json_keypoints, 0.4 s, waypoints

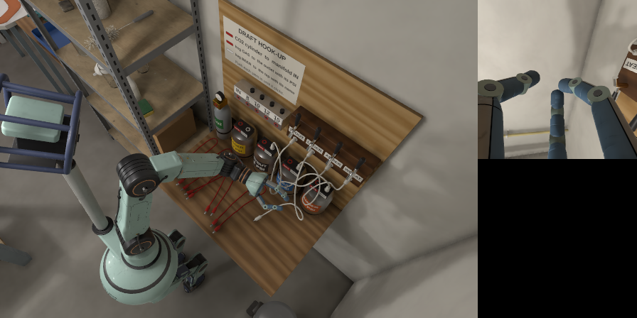R 413 -352 429, 18 -98 -8, 92 14 36, 20, tips 0 -34 147, 9 5 147, -8 5 147. Base. Camera 4 -505 1444, 36 33 -87, 68 -74 0
{"arm": {"points": [390.9, -234.1, 438.5, 394.5, -354.5, 421.4, 431.3, -348.8, 435.9], "thumb": [0.0, -33.8, 146.7], "index": [9.0, 5.1, 146.9], "middle": [-8.5, 5.0, 146.7]}, "base": [0.0, 0.0, 0.000]}

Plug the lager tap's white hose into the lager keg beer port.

{"arm": {"points": [360.6, -241.4, 416.5, 335.3, -355.1, 381.4, 374.8, -356.1, 378.5], "thumb": [0.0, -33.3, 145.9], "index": [9.3, 4.7, 147.2], "middle": [-8.4, 4.9, 146.5]}, "base": [0.2, 0.0, 0.000]}
